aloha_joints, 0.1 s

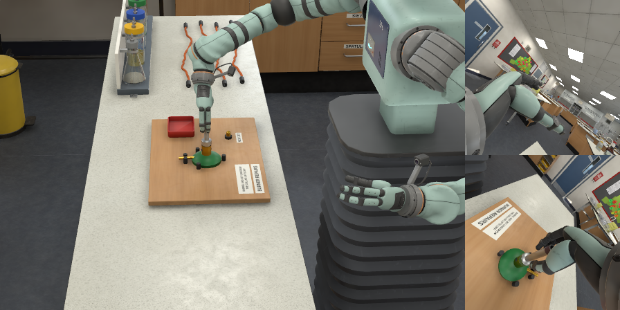R joints 47 51 -58 82 116 -65 -40, 470 -191 129, 0 -2 -100, 14 99 -2, 23, tips 13 22 105, 20 57 105, 6 57 105. L joints -50 23 32 129 18 19 98, 233 484 357, 92 -37 11, -32 -90 -30, 81, tips 13 10 103, 18 -89 104, 3 -89 105. Torso joints 389. Base. Camera 556 1698 1145, -7 -86 -51, -100 8 1
[-0.878, 0.399, 0.564, 2.251, 0.307, 0.325, 1.702, 1.00, 0.013, 0.010, 0.103, 0.018, -0.089, 0.104, 0.003, -0.089, 0.105, 0.818, 0.894, -1.005, 1.437, 2.023, -1.130, -0.689, 0.29, 0.013, 0.022, 0.105, 0.020, 0.057, 0.105, 0.006, 0.057, 0.105, 0.389, 0.000, 0.000, 0.000]

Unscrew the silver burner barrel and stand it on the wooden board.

[-0.877, 0.399, 0.564, 2.251, 0.308, 0.323, 1.702, 1.00, 0.013, 0.010, 0.103, 0.018, -0.089, 0.104, 0.003, -0.089, 0.105, 0.779, 0.989, -1.067, 1.657, 1.558, -0.831, -0.049, 0.29, 0.013, 0.021, 0.104, 0.020, 0.057, 0.105, 0.006, 0.057, 0.105, 0.389, 0.000, 0.000, 0.000]
